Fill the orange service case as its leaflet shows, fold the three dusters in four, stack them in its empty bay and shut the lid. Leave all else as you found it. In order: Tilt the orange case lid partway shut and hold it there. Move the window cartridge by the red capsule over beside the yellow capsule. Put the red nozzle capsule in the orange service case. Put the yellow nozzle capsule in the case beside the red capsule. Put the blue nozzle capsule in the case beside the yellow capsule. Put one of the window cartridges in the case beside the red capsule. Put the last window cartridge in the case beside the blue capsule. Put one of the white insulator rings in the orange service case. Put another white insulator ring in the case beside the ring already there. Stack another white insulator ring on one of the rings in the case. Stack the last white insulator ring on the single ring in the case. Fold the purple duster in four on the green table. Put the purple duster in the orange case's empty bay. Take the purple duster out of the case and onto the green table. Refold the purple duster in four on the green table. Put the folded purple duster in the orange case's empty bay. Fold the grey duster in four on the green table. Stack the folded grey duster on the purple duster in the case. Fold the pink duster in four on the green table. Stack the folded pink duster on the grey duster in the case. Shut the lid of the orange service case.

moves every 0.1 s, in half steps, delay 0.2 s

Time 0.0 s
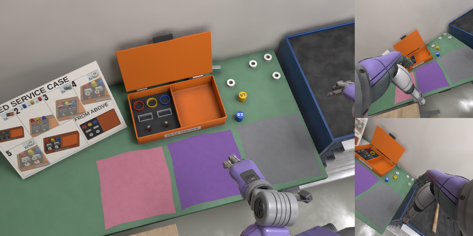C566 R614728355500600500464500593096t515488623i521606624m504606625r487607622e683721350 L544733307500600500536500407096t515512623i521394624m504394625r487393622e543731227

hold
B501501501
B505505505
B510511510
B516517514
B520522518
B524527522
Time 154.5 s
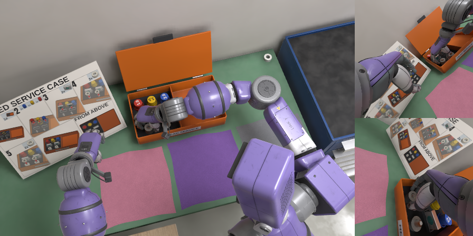C566 R472810380500600500407500536034t515522625i524571625m507572625r490540565e569762388 L438773346500598517498517402037t515480624i521427626m504427625r488427621e454761250

R502482499
R502478499
R500470500
R500466500
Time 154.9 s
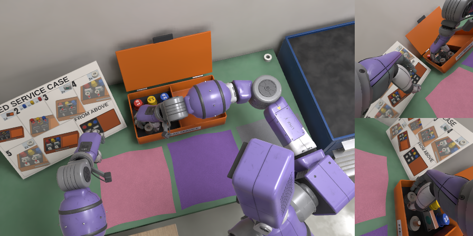C566 R472806380500600500407500536035t515522625i524571625m507572625r490540566e569761388 L438773346500598517498517402037t515480624i521427626m504427625r488427621e454761250

R500478500
R500492500
hold
hold
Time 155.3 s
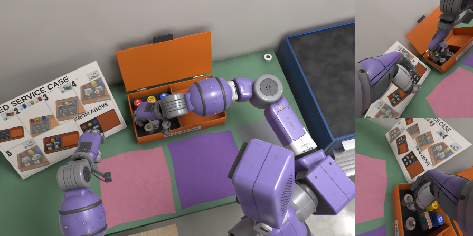C566 R472802380500600500407500536035t515522625i524571625m507572625r490540566e569759387 L438773346500598517498517402037t515480624i521427626m504427625r488427621e454761250

R514470510t500495500i500505500m500505500e517480503
R534446520500498500500t500493500i500507500m500507500e533470509
R556448531502496499500e554476518
R570474536502494499500e569490525
R575488540502492499500
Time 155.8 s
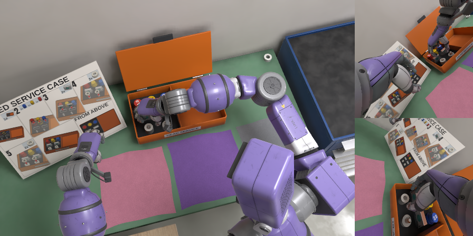C566 R477795382500600500406500535045t515517625i524577625m507577625r490540566e576755389 L438773346500598517498517402037t515480624i521427626m504427625r488427621e454761249

R579494539503492498500
R579496539503492498500
R578498541502492499500
R579500542502492499500
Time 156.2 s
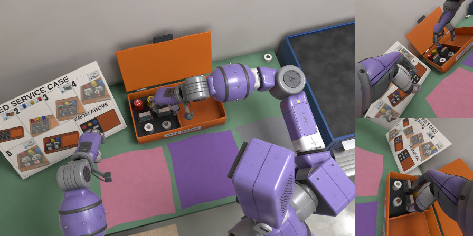C566 R493792391500600503405499530048t515515625i524578625m507579625r490540566e592756394 L438773346500598517498518402037t515480624i521427626m504427625r488427621e454761249

R579500542503492498500e578508506
R579500542503490498500
R578498541502490499500
R579498542502492499500
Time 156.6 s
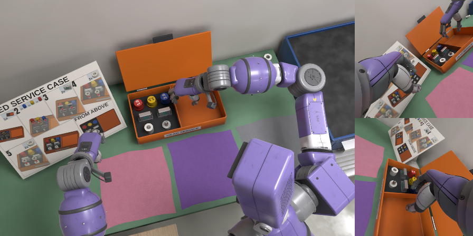C566 R510792399501600505403499524048t515515625i524578625m507579625r490540566e609758396 L438773346500598517498517402037t515480624i521427626m504427625r488427621e454760249

R576500542503492498500
R576500545503492498500
R577500546503492498500e560512487
R575502547502492499500e556508485
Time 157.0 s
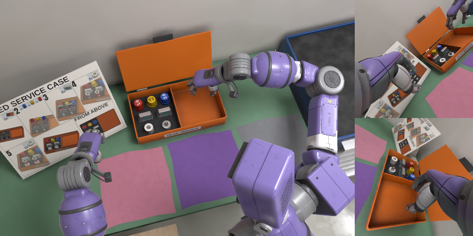C566 R526792408501600507402499517048t515515625i524578625m507579625r490540566e623763395 L438773346500598517498517402037t515480624i521427626m504427625r488427621e454761249

R572502547502492499500
R572502550504490499500
R571504552504490499500
R570504554503492500500
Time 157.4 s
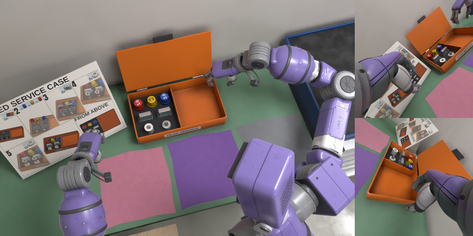C566 R544792420501600510401500510048t515515625i524578625m507579625r490540566e635765391 L438773346500598517498518402037t515480624i521427626m504427625r488427621e454760249

R569506556502492499500
R568504558503492498500
R568506558504490499500
R565506554504490499500
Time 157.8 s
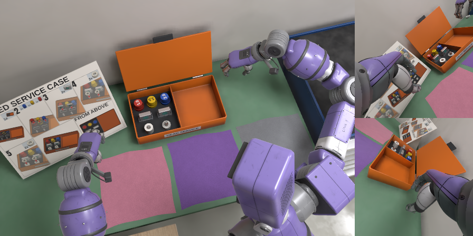C566 R557793430500599511400499505048t515515625i524578625m507579625r490540566e641768389 L438773346500598517498517402037t515480624i521427626m504427625r488427621e454760249

R566506556504492499500e508500494
R568508558504492499500e505494497
R566508559504490499500
R565512557504490499500
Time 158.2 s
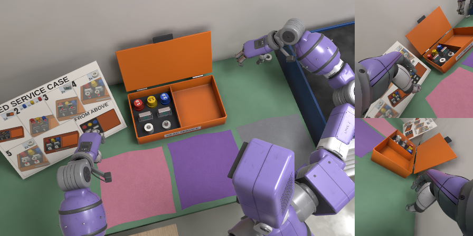C566 R571794442499599514400499498048t515515625i524578625m507579625r490540566e643769387 L438773346500598517498517402037t515480624i521427626m504427625r488427621e454761249

R564520555503492498500
R556534551502494499500
R547550545502496499500
R533566536
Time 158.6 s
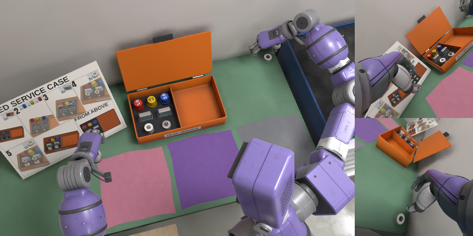C566 R585798454498599516400500491048t515515625i524578625m507579625r490540566e641770389 L438773346500598517498517402037t515480624i521427626m504427625r488427621e454761249

R524574527
R512548514
R505516504
hold
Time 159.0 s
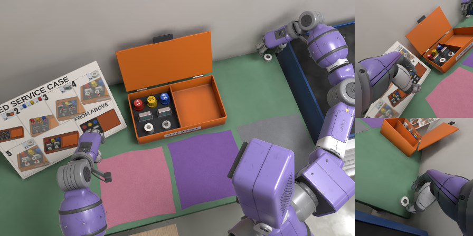C566 R592812461498599517401500490048t515515625i524578625m507579625r490540566e639773390 L438773346500598517498517402037t515480624i521427626m504427625r488427621e454761249

hold
R500510500
R500520500
R500524500
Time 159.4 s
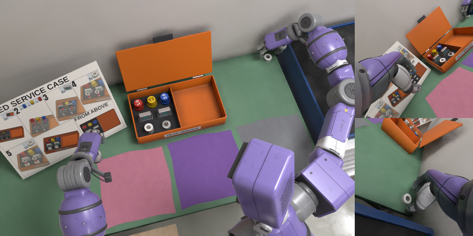C566 R592812461498599517401500490048t515515625i524578625m507579625r490540566e639774390 L438773346500598517498517402037t515480624i521427626m504427625r488427621e454761249

R500522500
R500522500
R500522500
hold
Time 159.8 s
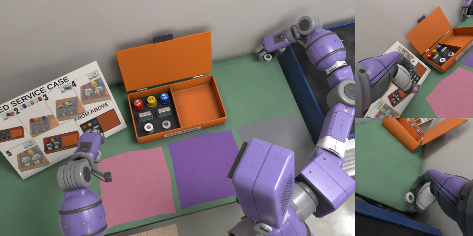C566 R592818461498599517401500490048t515515625i524578625m507579625r490540566e640775390 L438773346500598517498517402037t515480624i521427626m504427625r488427621e454761249

R500506500
hold
R502500499
Rt500505500i500497500m500497500
Rt500508500i500495500m500495500
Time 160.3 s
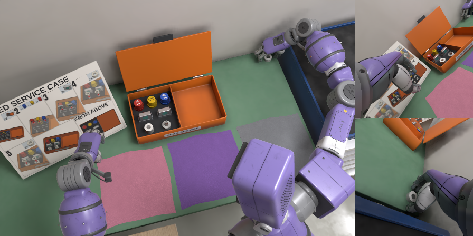C566 R592819460498599517401500490048t515515625i524578625m507579625r490540566e640776390 L438773346500598517498517402037t515480624i521427626m504427625r488427621e454761249

Rm500495500
Rt500506500i500495500m500495500
Rt500505500i500495500m500495500
Rt500505500i500495500m500495500
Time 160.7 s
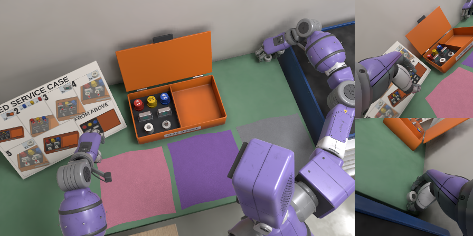C566 R592819460498599517400500490036t515522625i524574625m507574625r490540566e640776390 L438773346500598517498517402037t515480624i521427626m504427625r488427621e454761249

Rt500505500i500495500m500495500
Rt500506500i500495500m500495500
Rt500500499i500495500m499500500
Rt500506498i499498499m500498499
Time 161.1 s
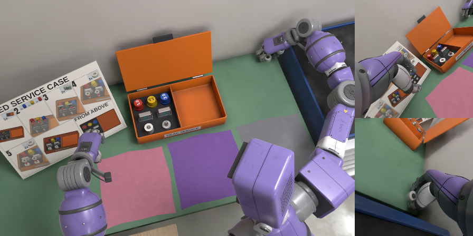C566 R592819460498599517401500490027t515527625i524569626m507569626r490540566e640776390 L438773346500598517498517402037t515480624i521427626m504427625r488427621e454761249

Rt501512497i499496499m500495498r500500497
Rt501515496i499496498m500494497
Rt501511497i499496499m500495498r500500497
Rr500500497
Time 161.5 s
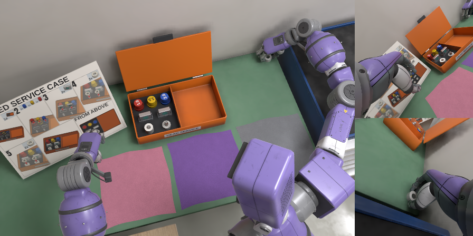C566 R592819460498599517401500490025t515528624i524568625m506568625r490540564e640776390 L438773346500598517498517402037t515480624i521427626m504427625r488427621e454761249

Ri499495499
Rt500510498r500500497
hold
R500498500r500501497
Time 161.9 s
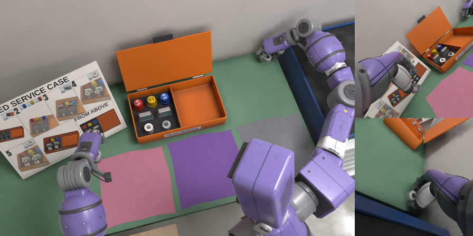C566 R592819460498599517401500490025t516528624i524568625m506569625r490540561e640776390 L438773346500598517498517402037t515480624i521427626m504427625r488427621e454761249

R500488500
R499474498
R494456492r500501498e507480495
R487440482
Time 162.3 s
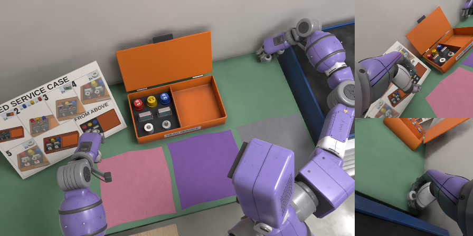C566 R592818460498599517401500490025t515528624i524568625m506569625r490541558e640775390 L438773346500598517498517402037t515480624i521427626m504427625r488427621e454761249

R485434476
R484434474
R476442470
R465452464500502500500
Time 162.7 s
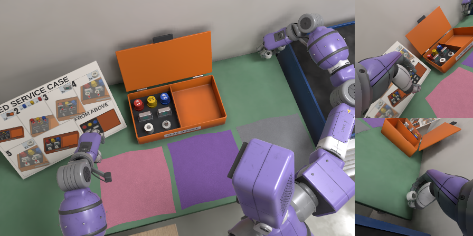C566 R590806457498598517401500490025t515528624i524568625m506569625r490542556e642771388 L438773346500598517498517402037t515480624i521427626m504427625r488427621e454761250

R453468457
R447480457500504500500
R444488456498504501500
R444490456498504501500
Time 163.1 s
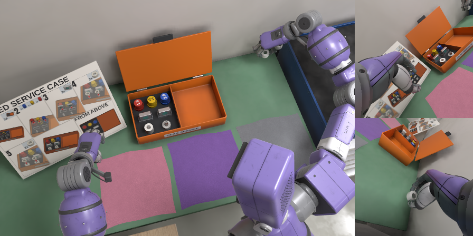C566 R581797449499598518400501491025t515528624i524568625m506569625r490542556e644770387 L438773346500598517498517402037t515480624i521427626m504427625r488427621e454761250

R443494454500504500500
R443496454500504500500e497492500
R443498454498504501500t500512497i499494499m500494499r500501500
R443498454500504503500t500513496m500493498
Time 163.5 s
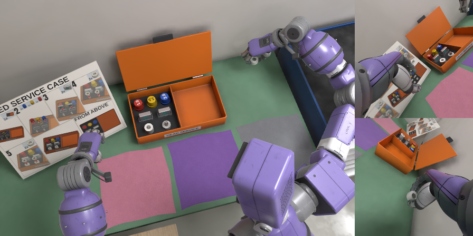C566 R569795439500598518400501495025t515528624i524568625m506569625r490542556e644769387 L438773346500598517498517402037t515480624i521427626m504427625r488427621e454760249

R443502454500504500500
R442500456500504500500
R440500454t500512497
R442500456500504503500e477490509
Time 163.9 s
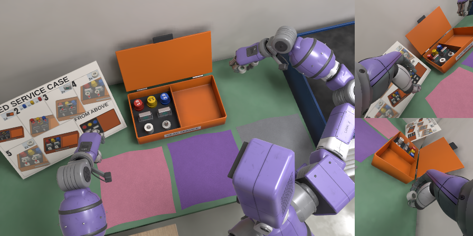C566 R557795430500598517400501498025t515529624i524568626m506568625r490543556e641768389 L438773346500598517498517402037t515480624i521427626m504427625r488427621e454760249

R443500454e477486509
R443500454500504500500
R442500456500504500500
R442500456500504500500
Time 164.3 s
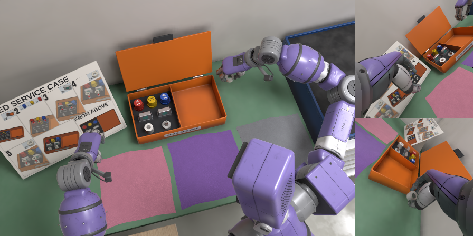C566 R544795419500598517400500501025t515528624i524568625m506568625r490543556e635766391 L438773346500598517498517402037t515480624i521427626m504427625r488427621e454760249

R442500456500504500500
R443500454500504500500
R444500456501504502500e455484510
R443502457501504502500e454482508
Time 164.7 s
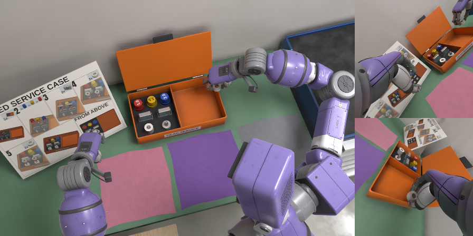C566 R533795411501598517400500504025t515528624i524568625m506568625r490543556e626764394 L438773346500598517498517402037t515480624i521427626m504427625r488427621e454760249

R443502457498504501500
R443502457498504501500
R441500458500504500500
R441502458500504500500
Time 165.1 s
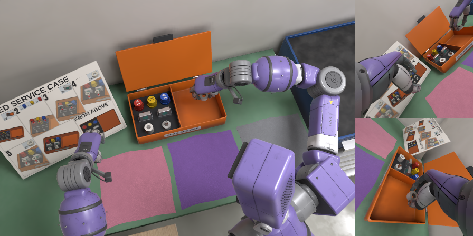C566 R520795402501599517400500507025t515528624i524568625m506568625r490543556e615761396 L438773346500598517498517402037t515480624i521427626m504427625r488427621e454760249

R441502458e438486499
R440504459501502502500e436486496
R437506463501502502500e437486493
R435508467
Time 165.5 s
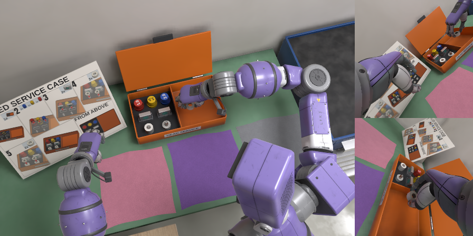C566 R506796392502599517400500510025t515528624i524568625m506568625r490543556e602758396 L438773346500598517498517402037t515480624i521427626m504427625r488427621e454761250

R435510470
R439516472
R451532479
R466546487
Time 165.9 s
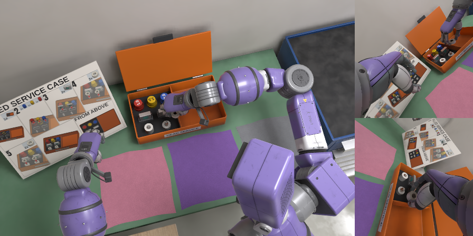C566 R494798386502599517401500510025t515528624i524568625m506568625r490543556e588757394 L438773346500598517498517402037t515480624i521427626m504427625r488427621e454761250

R485538493t501513497i499493498
hold
hold
hold
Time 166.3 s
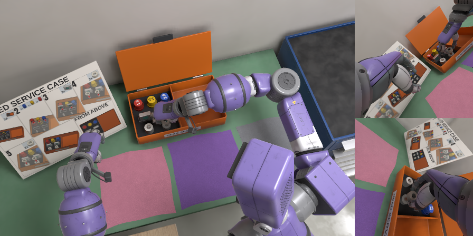C566 R488805384502599517401500510025t515528624i524568625m506568625r490543556e584761394 L438773346500598517498517402037t515480624i521427626m504427625r488427621e454761250

R500500500t501510498i500496499m500495498
R502504499
R502506499
R502508499
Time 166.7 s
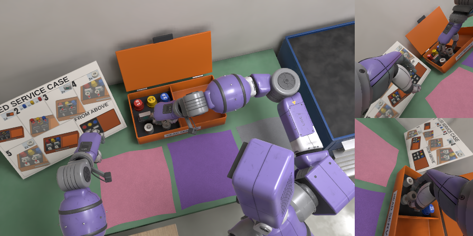C566 R488805384501598517401500510025t515528625i524567625m506568625r490543556e584761394 L438773346500598517498517402037t515480624i521427626m504427625r488427621e454761250

R500510500
R500510500
R500510500
R500510500
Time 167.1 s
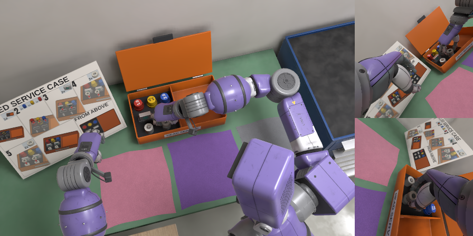C566 R488807383501599517401499510025t515528625i524568625m507568625r490543556e584762394 L438773346500598517498517402037t515480624i521427626m504427625r488427621e454761250

R500510500
R500510500e499494498
R500510500e500498500
R500508500
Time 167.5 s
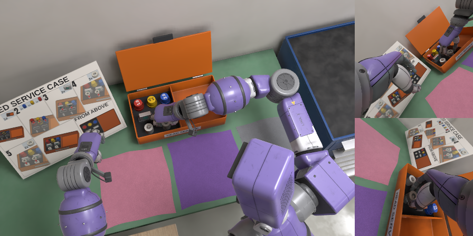C566 R488809384501598517401500510025t515528625i524567625m507568625r490543556e584762394 L438773346500598517498517402037t515480624i521427626m504427625r488427621e454761250

R500506500
hold
R500500500
hold
